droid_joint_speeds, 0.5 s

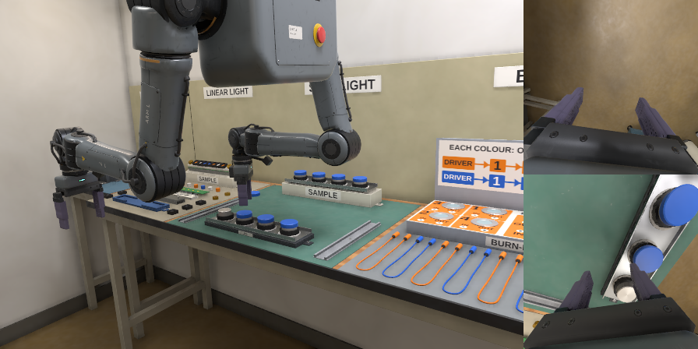R joints -19 1 2 115 13 -97 -42, 320 -278 80, 0 0 -100, -46 89 0, 67. L joints 13 -3 -2 91 -11 -104 13, 500 200 132, 0 0 -100, 0 100 0, 94. Torso joints 568. Base. Camera -520 766 450, 58 -79 -21, -81 -58 -6

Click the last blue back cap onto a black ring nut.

[0.61, 0.01, 0.64, -0.58, -0.21, -0.04, -0.62, 0.29, 0.00, 0.00, 0.00, 0.00, 0.00, 0.00, 0.00, 0.00, 0.000, 0.000, 0.000, 0.000]
